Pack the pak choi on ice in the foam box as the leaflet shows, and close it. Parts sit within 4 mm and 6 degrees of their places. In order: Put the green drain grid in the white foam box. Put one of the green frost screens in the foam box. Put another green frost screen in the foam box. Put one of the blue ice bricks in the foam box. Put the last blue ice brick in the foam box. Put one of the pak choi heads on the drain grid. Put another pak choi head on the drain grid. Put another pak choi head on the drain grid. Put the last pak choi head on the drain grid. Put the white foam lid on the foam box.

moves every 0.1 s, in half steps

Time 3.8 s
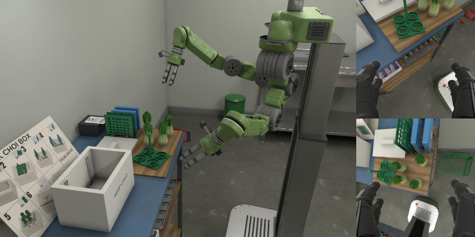C526 R484615603470592475503528596126t518426647i518574647m482574647r482426647e569596613 L517654486457579545576504565126t518574647i518426647m482426647r482574647e591626515

R502498501 L502498501
R502494501 L502494501
R504482501e500484500 L502482501e500484500
R504466501e500468500 L504466501e500468500
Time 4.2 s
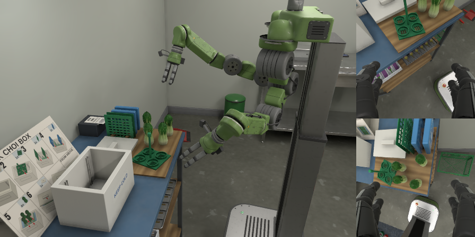C526 R484612603470592474503528596126t518426647i518574647m482574647r482426647e569595613 L516651486457579545576504565126t518574647i518426647m482426647r482574647e591624515

R504450501e498454499 L504450501e500456500
R504446501e497450501 L504446501e498450499
R504448501e498450499 L502448501e498450499
R502452501e498452499 L502452501e500454500
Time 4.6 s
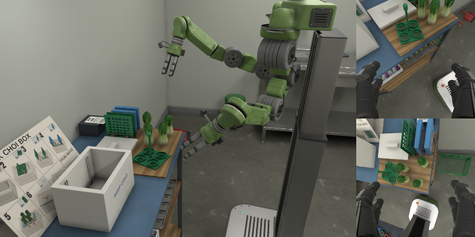C526 R484601603470592475503528596126t518426647i518574647m482574647r482426647e569585613 L517641486457579545576504565126t518574647i518426647m482426647r482574647e591614515

R502452501e498454499 L502452501e500454500
R502452501e500454500 L502452501e500454500
R504458501e500458500 L502458501e500458500
R504470501e502468501 L504470501e501466503
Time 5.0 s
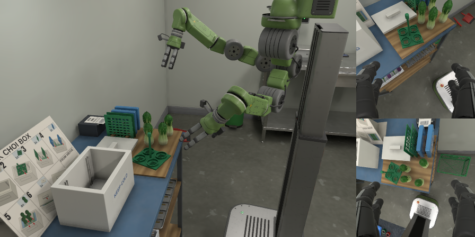C526 R484592603470592475503528596126t518426647i518574647m482574647r482426647e569575613 L517631486457579545576504565126t518574647i518426647m482426647r482574647e591605515

Re502484501 L504486501e501482503
hold
hold
hold
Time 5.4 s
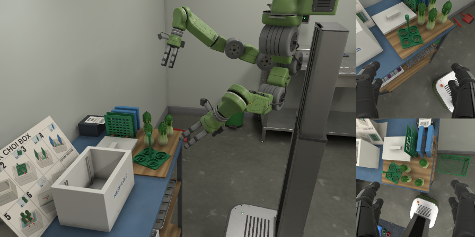C526 R484592603470592475503528596126t518426647i518574647m482574647r482426647e569573613 L517631486457579545576504565126t518574647i518426647m482426647r482574647e591603515

hold
R504496520500504500500 Lt500497500i500503500m500503500r500497500
R507496544503510499500 Lt500492500i500509500m500509500r500491500
R510498573503516497500 Lt500488500i500512500m500512500r500488500
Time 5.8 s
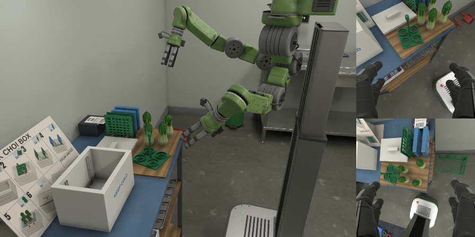C526 R484591609470592477508527596126t518426647i518574647m482574647r482426647e569573614 L517631486458579545576504565120t518568647i518432647m482432647r482568647e591603515

R515500591505518497500 Lt500489500i500511500m500511500r500489500
R520500601505520497500 Lt500492500i500511500m500511500r500489500
R524500600503522497500 Lt500494500i500511500m500511500r500489500
R531500598504522495500 Lt500495500i500511500m500511500r500489500
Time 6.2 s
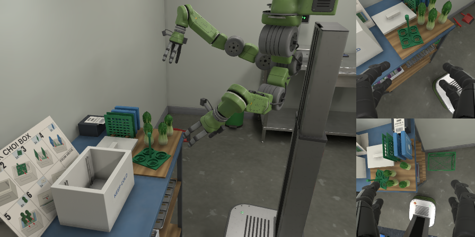C526 R488592630469594483523524594126t518426647i518574647m482574647r482426647e572572621 L517631486458579545576504565094t518557647i518446647m482446647r482554647e591603515

R536502596506522496500 Lt500494500i500511500m500511500r500489500
R543504594506522496500 L503498499t500493500i500511500m500511500r500489500
R548506591506524496500 Lt500492500i500511500m500511500r500489500
R551508588504524495500 Lt500492500i500512500m500512500r500488500
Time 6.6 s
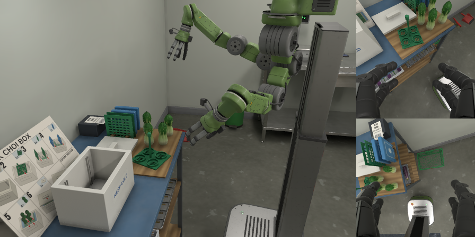C526 R497593649470595492539520590126t518426647i518574647m482574647r482426647e576572627 L517631486457579545576504565073t518548647i518459647m482459647r482541647e591602515

R556512586504522495500 Lt500491500i500512500m500512500r500488500
R561514583504522493500 Lt500491500i500505500m500505500r500495500
R565514578504522493500 Lt500491500i500505500m500505500r500495500
R569518573504522495500 Lt500488500i500504500m500504500r500496500
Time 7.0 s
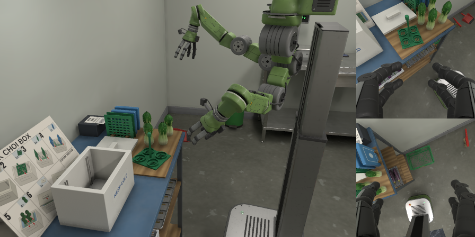C526 R509596667473596498553517583126t518426647i518574647m482574647r482426647e583573631 L517631486458579545576504565053t518537647i518468647m482468647r482532647e591602515

R572524570504522495500 Lt500493498i500513497m500513497r500487497
R576526565504522493500 Lt500498500i500502500m500502500r500498500
R577530561502522492500 Lt500499500i500501500m500501500r500499500
R579534555502522494500 Lt500498501i500496501m500496501r500504501
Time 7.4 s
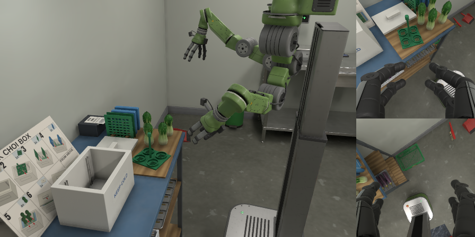C526 R525602681477597504566513574126t518426647i518574647m482574647r482426647e591577633 L517631486457579545576504565042t518531647i518473646m482473646r482527646e591602515

R580536551502522494500
R582542545502522492500 Li500498500m500498500r500502500
R583546542502522492500
R583550535502522494500
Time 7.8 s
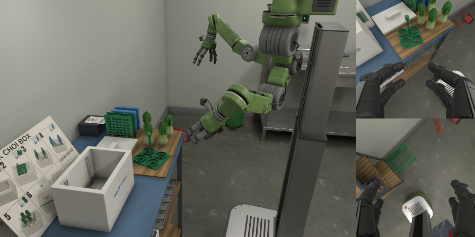C526 R542612690481598509578509562126t518426647i518574647m482574647r482426647e599583633 L517631486458579545576504565042t518529647i518471646m482471646r482529646e591602515

R582552531502520494500
R582556525502520492500
R579560521502520492500
R578564519500520494500
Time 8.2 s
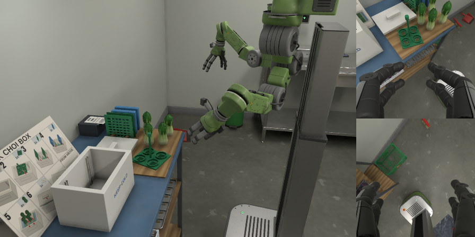C526 R559624696487598512586505550126t518426647i518574647m482574647r482426647e606590630 L517631486457579545576504565042t518529647i518471646m482471646r482529646e591603515

R577566515500518494500
R574568511500518494500
R567568507499516496500
R553554505501514496500
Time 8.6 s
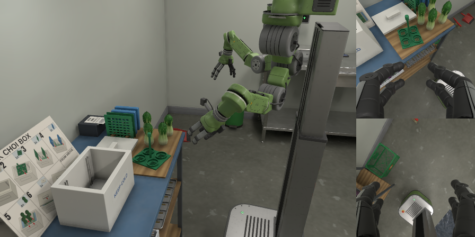C526 R573638698492599513592503539126t518426647i518574647m482574647r482426647e612598625 L517631486457579545576504565042t518529647i518471646m482471646r482529646e591603515

R535538501501510496500
R519518500
R507506498
hold
hold
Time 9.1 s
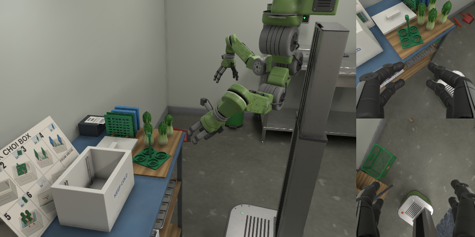C526 R577642698493599513593501536126t518426647i518574647m482574647r482426647e614600623 L517631486457579545576504565042t518529647i518471646m482471646r482529646e591603515

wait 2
R503498499
L503498499
R503498499
L503500499
L503500499
hold
L500498500
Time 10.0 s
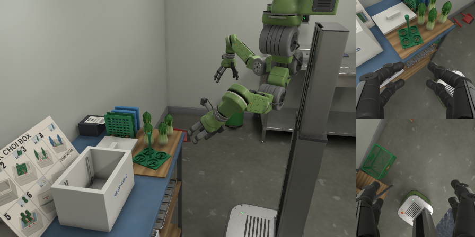C526 R577642698493599513593501537126t518426647i518574647m482574647r482426647e614600623 L517630486457579545576504565042t518529647i518471646m482471646r482529646e591602515

L494492504498506506500
L482480515496514511500
L468466527496524520500
L454452544495536530500
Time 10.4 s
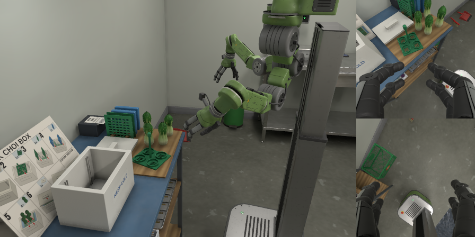C526 R577642698493599513593501537126t518426647i518574647m482574647r482426647e614600623 L512625491455576548582514555042t518529647i518471646m482471646r482529646e590602514

L445436560491546539500
L442420580490554549500
L442404601492562558500e477496486
L449388624493572567500e471492486
